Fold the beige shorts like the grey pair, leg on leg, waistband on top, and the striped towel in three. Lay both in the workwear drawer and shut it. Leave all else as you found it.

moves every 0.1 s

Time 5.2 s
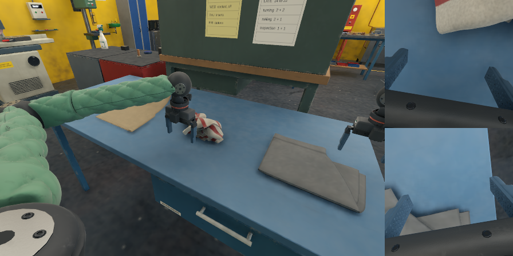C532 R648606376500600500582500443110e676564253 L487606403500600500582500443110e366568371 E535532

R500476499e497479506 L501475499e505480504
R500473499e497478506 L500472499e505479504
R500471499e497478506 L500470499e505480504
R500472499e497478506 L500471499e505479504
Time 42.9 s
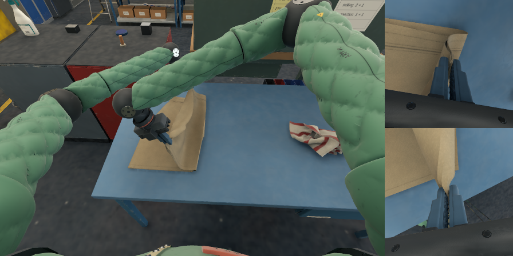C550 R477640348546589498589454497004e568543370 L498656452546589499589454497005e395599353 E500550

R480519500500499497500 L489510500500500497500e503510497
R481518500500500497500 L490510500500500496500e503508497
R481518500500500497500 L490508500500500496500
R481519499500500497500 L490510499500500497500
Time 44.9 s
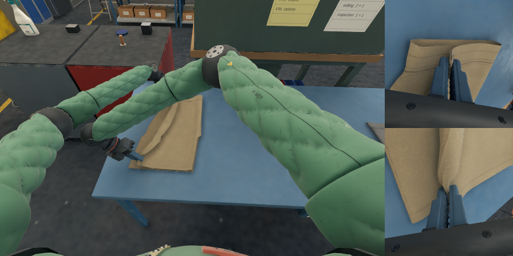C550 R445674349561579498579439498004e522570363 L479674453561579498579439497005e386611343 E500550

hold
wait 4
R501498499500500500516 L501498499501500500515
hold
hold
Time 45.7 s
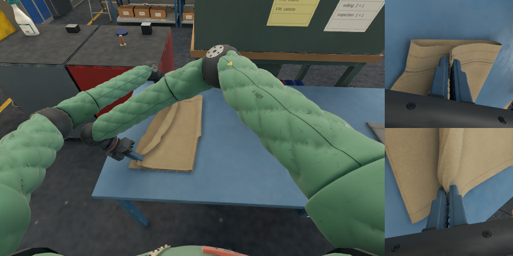C550 R445674349561579498579439498004e522570363 L479674453561579498579439497005e386611343 E500550

hold
hold
hold
hold
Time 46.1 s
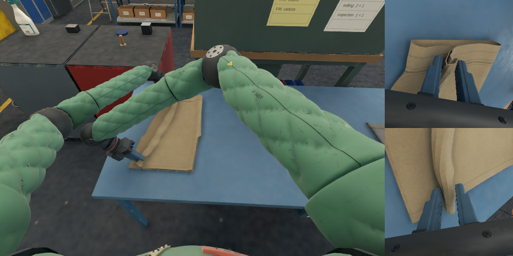C550 R445674349561579498579439498020e522570363 L479674454561579498579439497020e386611343 E500550

hold
R501499499500501500515 L501498499500500500515
R500498499 L500498499
R498497499500500500505 L499497499500500500505
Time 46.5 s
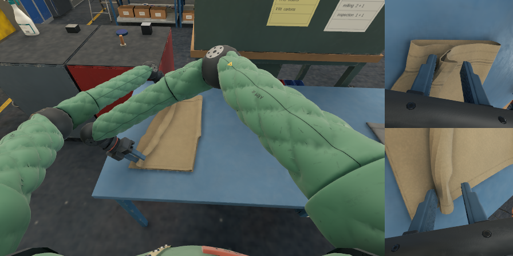C550 R445673349561579497579439497040e522570363 L479674454561579498579439497040e386611343 E500550

R497497499 L497496499
R496497499 L495496499e505495505
R493496500 L493496499e503492506
R489495500 L489495500e501492505
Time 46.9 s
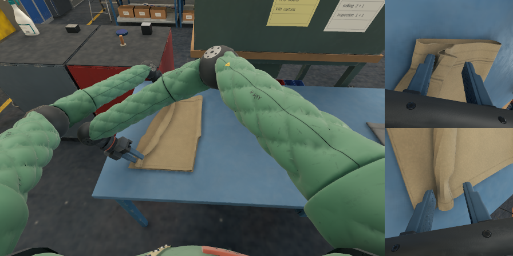C550 R442673350561579497579439497040e520570363 L476673454562579498579438497040e384608343 E500550

R486494499 L485494500e500494503
R484493499 L484492500e499492503
R484490500 L484489499e498491503
R484486499500500500505 L483485500500500500505e497489504
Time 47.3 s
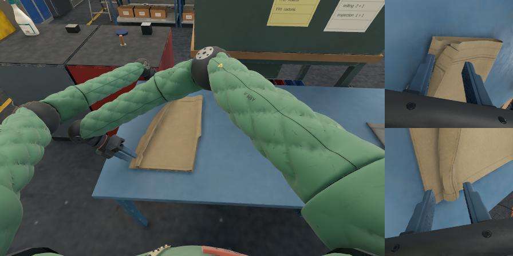C550 R435670350562579497579438498040e515570361 L469670454562579498579438497040e380604343 E500550

R485481500 L485481500e496484505
R487478500501500500510 L488477499500500500506e496483506
R492474500e491488498 L492472499e498486505
R497472498e497487500 L497471499e501487506
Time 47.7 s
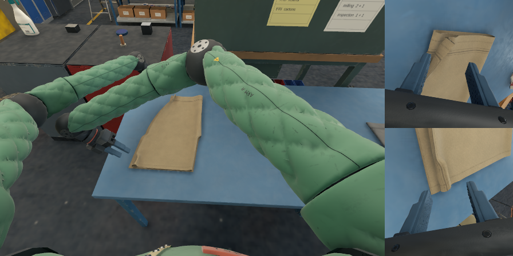C550 R430660350562579498579438497050e512565360 L465661454562579498579438497050e374596343 E500550

R501477499e500491501 L500477499e504488507
R502488499 L501487499
hold
R500499499 L501499499
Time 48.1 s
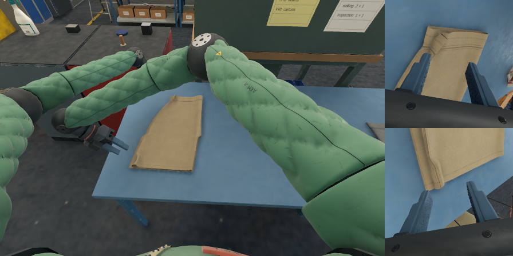C550 R430656350561579498579438497050e512561361 L464657454562579498579438497050e372592344 E500550

hold
hold
hold
L502498498
hold
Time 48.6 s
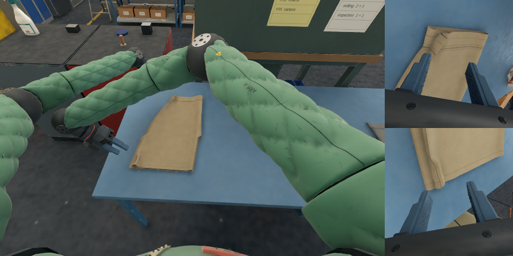C550 R430656350562579498579438497050e512561361 L465657454562579498579438497050e372592344 E500550

hold
R502498500 L502498499500500501497
R510493501500500502500 L504499500500500503500
R520488503500500504500 L507500500500500506500
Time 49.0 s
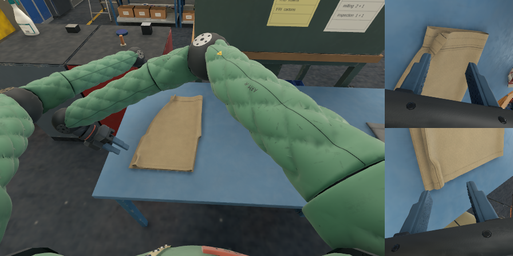C550 R432655350561579498579439497050e514561361 L465657454560580498580440497048e373591344 E500550

R533482506500500506500 L510502499501500510492
R542477507500500508500e552484516 L513502499501500513486
R545476508500500509500e555481515 L513503499500500514500
R545477507500500508500 L512502500500500514493
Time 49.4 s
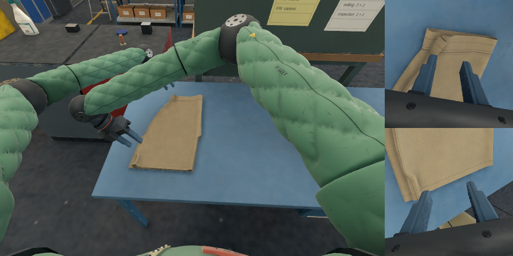C550 R447647354552585498585448497050e535552368 L470658454547589498588453497033e377586349 E500550

R545477507500500508500 L509503500501500515500e527488516
R545481506500500508500 L508504499501500514493e528487517
R546482506500501508500 L508504499501500514500e528490515
R548484505500501508500 L507503499501500513500
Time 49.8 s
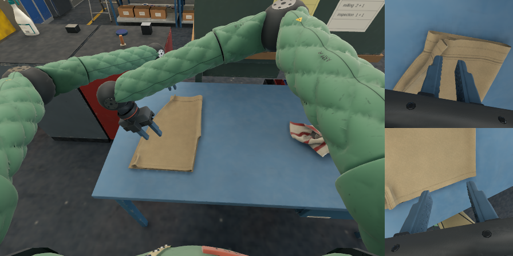C550 R466639357541591499591459497050e561545371 L473661455527596499596473497019e385580354 E500550

R547486504500500507500 L508503499500500510500
R549486503500500506500 L507504499500500507495
R549487502500500506500e561493490 L507505498500500505500
R549488502500500505500 L505505498501500504497
